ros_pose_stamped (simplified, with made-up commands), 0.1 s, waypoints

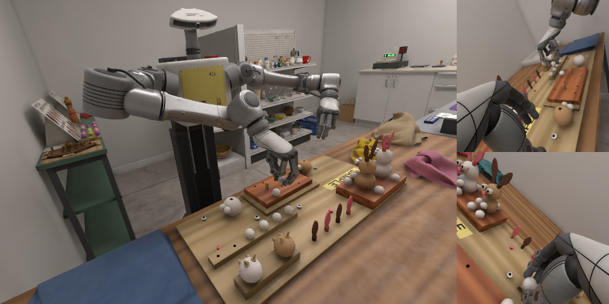R 640 -48 112, 2 1 -100, 97 22 2, 16, tips 16 34 134, 26 65 136, 7 66 135, -11 46 60. L 531 276 138, 1 -26 -97, -71 67 -19, 44, tips 14 -21 134, 26 -81 135, 7 -81 135, -11 -43 72. Base. Camera 1024 -452 441, -79 47 -39, 55 83 -9
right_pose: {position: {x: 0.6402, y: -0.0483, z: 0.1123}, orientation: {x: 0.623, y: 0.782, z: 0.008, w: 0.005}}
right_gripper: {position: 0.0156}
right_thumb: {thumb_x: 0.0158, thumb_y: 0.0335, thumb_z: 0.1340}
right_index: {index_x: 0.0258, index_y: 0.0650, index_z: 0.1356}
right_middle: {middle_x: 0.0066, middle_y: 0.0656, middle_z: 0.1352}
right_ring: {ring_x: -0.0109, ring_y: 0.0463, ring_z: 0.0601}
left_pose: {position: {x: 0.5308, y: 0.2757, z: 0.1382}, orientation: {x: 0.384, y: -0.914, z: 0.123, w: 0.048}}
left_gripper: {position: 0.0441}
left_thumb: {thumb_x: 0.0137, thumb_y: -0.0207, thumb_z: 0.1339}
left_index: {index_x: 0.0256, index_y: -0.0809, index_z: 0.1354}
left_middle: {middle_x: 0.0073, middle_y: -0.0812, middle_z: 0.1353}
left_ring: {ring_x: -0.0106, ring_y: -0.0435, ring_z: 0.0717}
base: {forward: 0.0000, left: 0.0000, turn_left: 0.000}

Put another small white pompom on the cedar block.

right_pose: {position: {x: 0.6238, y: 0.0210, z: 0.1012}, orientation: {x: 0.628, y: 0.779, z: 0.008, w: 0.003}}
right_gripper: {position: 0.0021}
right_thumb: {thumb_x: 0.0158, thumb_y: 0.0475, thumb_z: 0.1300}
right_index: {index_x: 0.0247, index_y: 0.0582, index_z: 0.1339}
right_middle: {middle_x: 0.0064, middle_y: 0.0594, middle_z: 0.1328}
right_ring: {ring_x: -0.0108, ring_y: 0.0455, ring_z: 0.0607}
left_pose: {position: {x: 0.5307, y: 0.2761, z: 0.1382}, orientation: {x: 0.384, y: -0.914, z: 0.122, w: 0.043}}
left_gripper: {position: 0.0454}
left_thumb: {thumb_x: 0.0139, thumb_y: -0.0208, thumb_z: 0.1339}
left_index: {index_x: 0.0256, index_y: -0.0808, index_z: 0.1354}
left_middle: {middle_x: 0.0074, middle_y: -0.0814, middle_z: 0.1353}
left_ring: {ring_x: -0.0106, ring_y: -0.0441, ring_z: 0.0712}
base: {forward: -0.0001, left: 0.0000, turn_left: 0.000}
